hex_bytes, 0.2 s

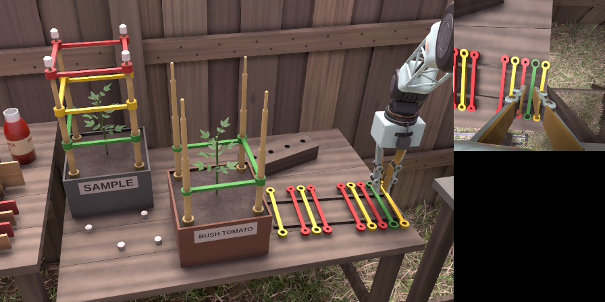R 494 911 1105, -1 100 -2, 99 1 12, 21. Base. Camera 1000, 1 58 81, 100 -1 0

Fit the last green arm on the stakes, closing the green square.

8078488D680780C7FFE1C800800800
